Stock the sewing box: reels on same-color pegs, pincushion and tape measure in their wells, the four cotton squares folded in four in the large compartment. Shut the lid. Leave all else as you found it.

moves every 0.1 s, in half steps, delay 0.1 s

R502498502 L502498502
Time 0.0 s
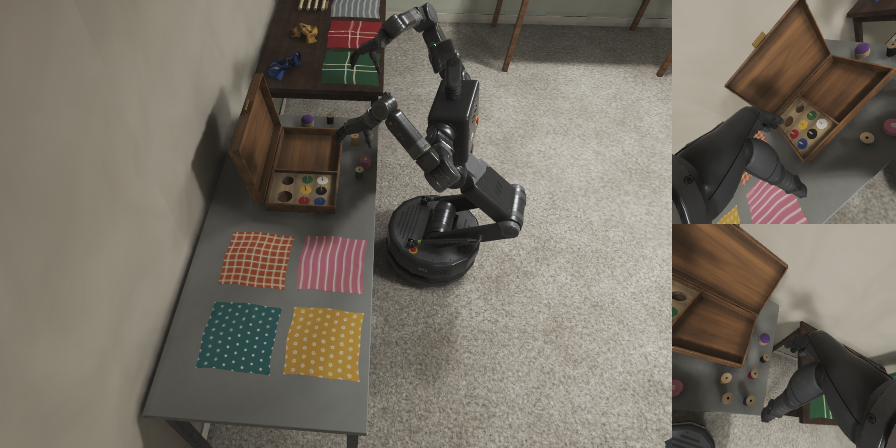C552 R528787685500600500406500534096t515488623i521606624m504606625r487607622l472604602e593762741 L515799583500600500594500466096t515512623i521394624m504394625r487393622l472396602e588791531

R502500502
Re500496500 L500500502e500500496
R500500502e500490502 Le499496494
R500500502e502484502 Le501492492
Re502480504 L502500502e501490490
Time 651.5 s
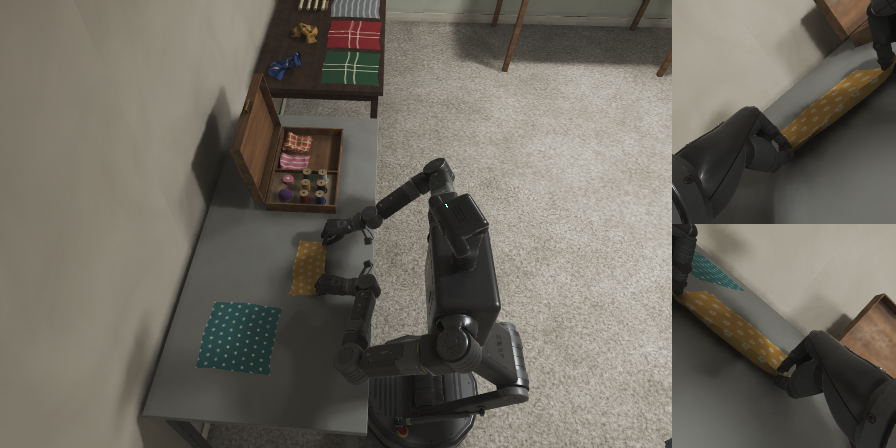C552 R484880524450587495414450491000t514536625i517550625m506545563r490543556l478542551e594821560 L480880472452587514584549476000t515462625i517450625m506455563r490457556l478458551e508838381

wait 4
L498500500
hold
L498500498
hold
hold
Rt504527488i505474486m500500501r500500501 Lt504473488i505525487m500500501r499500501l500500501
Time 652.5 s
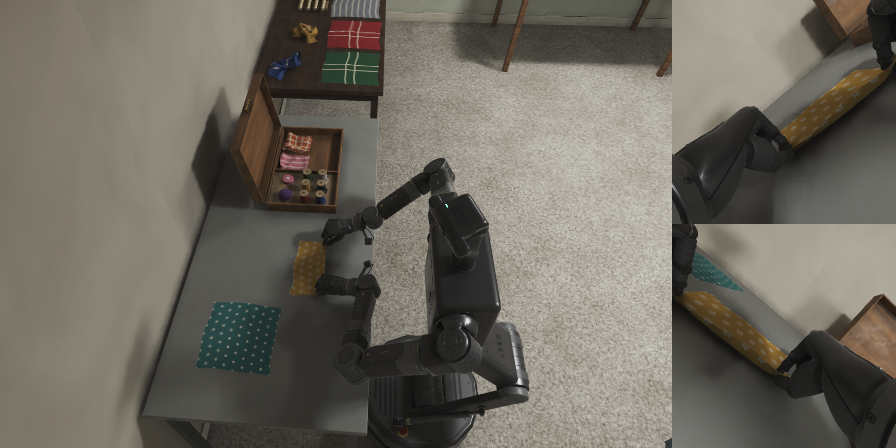C552 R484880524450586495414450491000t514536625i517550625m506545563r490543556l478542551e594821560 L480880472453587514584549476000t515462625i517450625m506455563r490457556l478458551e508838381

Rt502515494i502489494m500499505r500500503l501498502 Lt502486494i502511494m500501505r500502503
Rt501500499i499507500m500501507r500498508l500499504 Lt501501499i499493500m500502510r500501505l501501504
Rt501495500i499512500m500499509r500499506l500499505 Lt501507500i499488500m500500508r500502505l501502505
Rt501493501i498512500m500498505r500499503l500499504 Lt501508500i499488500m500500503r500501504
Rt501492501m500499504r500500502l500500502 Lt500508501m500500502r500500502
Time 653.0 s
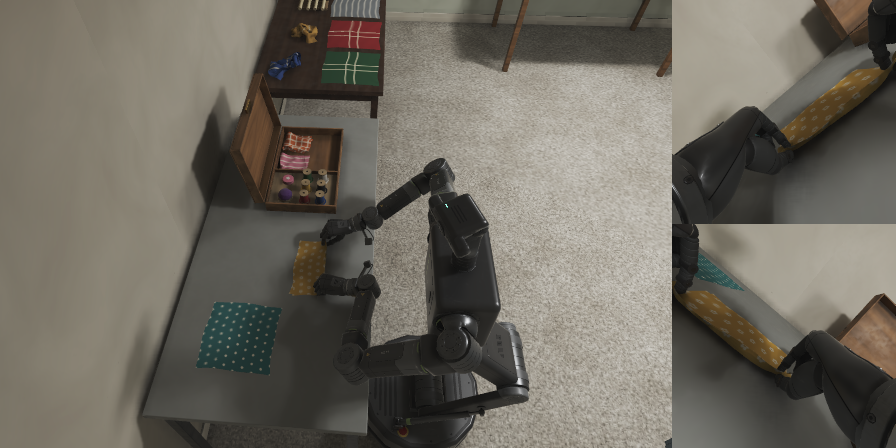C552 R484881524450586495414450491000t515537623i516558625m506544571r490541563l478540556e594821560 L480881472453587514584549476000t515463624i516442625m506456572r490459561l479460556e508838381

Rt500492501i499502500l500500502 Lt500508501i499498500r500500502l500500502
Rt500491501r500500502 Lt500508501r500500502
Rr500500502 Lm500500501r500500502l500500502
Rt500492502l501500501 Lt500508502r500500502
Rt500492502r500499501
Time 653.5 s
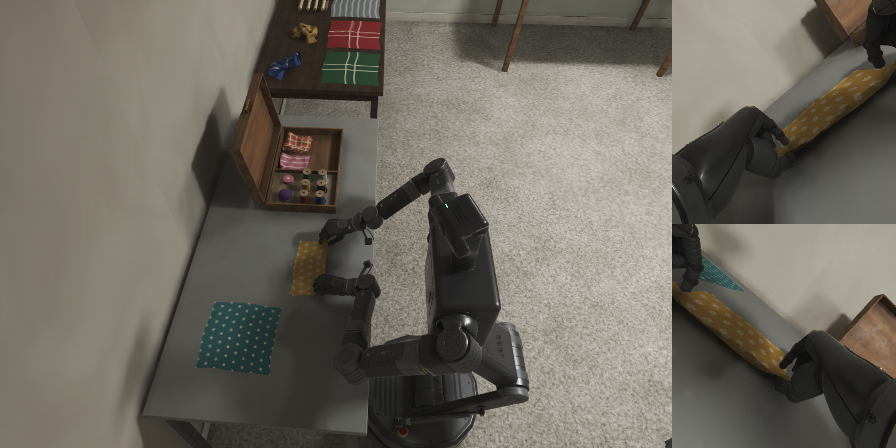C552 R484880524450586495414450491005t515533623i515563625m507544574r490541566l479540559e594821560 L480880472452587514583550476005t515467623i515437625m507456574r490459565l478460559e508838381

Rt500491502 Lt499508502r500501501l501501501
Rt500491502l500499501
Lt499508502
R502502498500500496500
R504502498501500494500t500491502 L504502500498500496500t499509502
R506502497501500492500 L506502499497500492500t499509502
R508502497501500488500t500490502 L510502499497500488500
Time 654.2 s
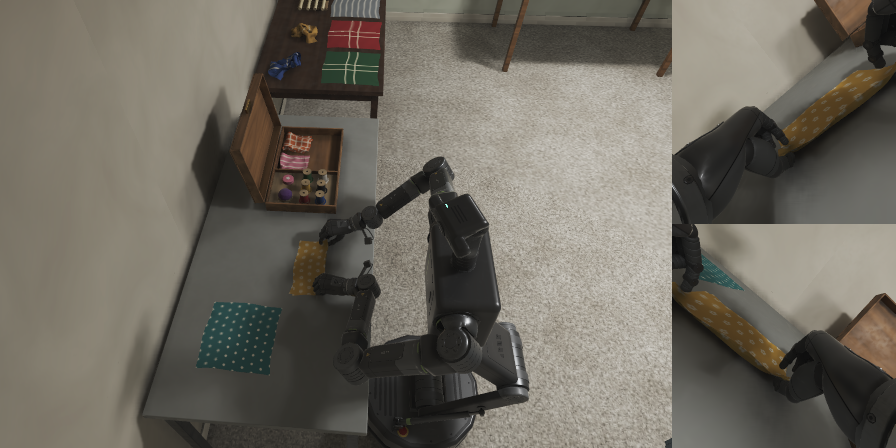C552 R485880524453588495413452491006t515532624i515563625m507544574r490540566l479539560e592818561 L480880472454588513585547476006t515468624i515437625m507456574r490460566l479461560e508838382

R508502495502500484500 L512502497496500484500
R510502497502500482500t500490502 L512504497494500482500t500509502
R512502497502500480500t500491502 L512504499494502480500
R514502499502500480500t500491502 L512502499494502480500
